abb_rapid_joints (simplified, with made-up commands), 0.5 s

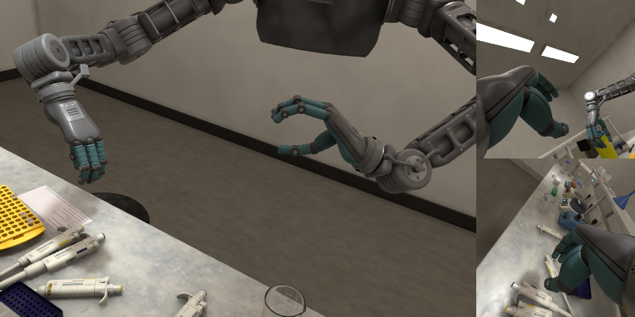R joints 41 46 -25 72 81 -79 -58, 607 -379 201, 2 -1 -100, 49 87 0, 40, tips 15 19 124, 21 74 125, 4 74 125, -12 75 122. L joints 74 35 -100 78 37 55 43, 572 -15 339, 12 -95 -29, -4 29 -96, 54, tips 15 -12 124, 21 -81 126, 4 -81 125, -12 -82 122. Torso joints 402. Base. Camera 1255 24 650, -86 -14 -48, -21 97 9
T_ROB_R: MoveAbsJ [40.7,45.6,-25.1,71.7,81.4,-78.8,-58.1], v10, fine, tool0;
T_ROB_R: g_MoveTo 39.9;
T_ROB_R: Set_thumb [14.8,19.2,124.5];
T_ROB_R: Set_index [21.0,74.3,125.2];
T_ROB_R: Set_middle [4.1,74.1,125.4];
T_ROB_R: Set_ring [-12.4,75.1,121.8];
T_ROB_L: MoveAbsJ [73.8,35.3,-100.1,77.7,36.7,55.3,43.1], v10, fine, tool0;
T_ROB_L: g_MoveTo 53.7;
T_ROB_L: Set_thumb [15.0,-12.5,124.3];
T_ROB_L: Set_index [21.0,-81.3,125.6];
T_ROB_L: Set_middle [4.1,-81.1,125.3];
T_ROB_L: Set_ring [-12.4,-81.8,121.6];
Set_torso [402.0];
Set_base [0.0,0.0,0.0];

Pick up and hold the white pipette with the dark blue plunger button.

T_ROB_R: MoveAbsJ [40.6,45.6,-25.1,71.6,81.5,-78.7,-58.2], v150, fine, tool0;
T_ROB_R: g_MoveTo 39.6;
T_ROB_R: Set_thumb [15.2,19.8,124.1];
T_ROB_R: Set_index [20.9,74.3,124.9];
T_ROB_R: Set_middle [4.1,73.8,125.3];
T_ROB_R: Set_ring [-12.4,74.9,121.7];
T_ROB_L: MoveAbsJ [73.7,35.3,-100.2,77.6,36.7,55.4,42.9], v150, fine, tool0;
T_ROB_L: g_MoveTo 54.0;
T_ROB_L: Set_thumb [14.7,-12.5,124.4];
T_ROB_L: Set_index [21.0,-81.5,125.7];
T_ROB_L: Set_middle [4.1,-80.4,124.8];
T_ROB_L: Set_ring [-12.5,-81.6,121.6];
Set_torso [349.8];
Set_base [0.1,0.1,0.0];
